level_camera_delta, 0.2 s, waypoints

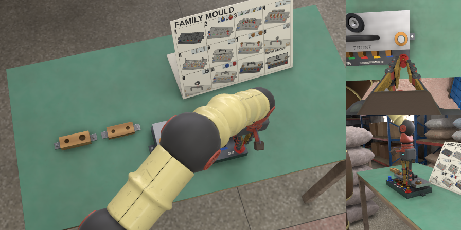R 228 1339 507, -1 100 0, 97 1 24, 18. Base. Camera 1433, 1 91 41, 100 -1 0

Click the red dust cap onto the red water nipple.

R499501499501500499492 B500499500
